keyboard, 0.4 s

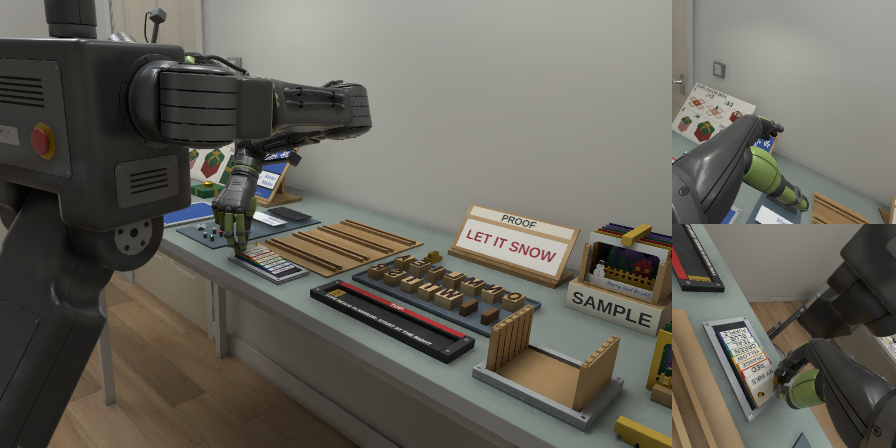R -185 367 1037, 1 100 -1, -25 0 -97, 7, tips 15 37 124, 24 59 126, 6 59 125, -10 42 56, -22 42 51. L -261 55 1263, 86 51 8, -6 26 -96, 96, tips 15 12 123, 21 -106 124, 4 -106 125, -13 -107 122, -28 -104 102. Base. Camera 1229, 1 30 96, 100 -4 0

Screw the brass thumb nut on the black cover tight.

R> d2 s1 e40 x7 thumb 0 3 -2 index -1 -2 -1 L> d1 s1
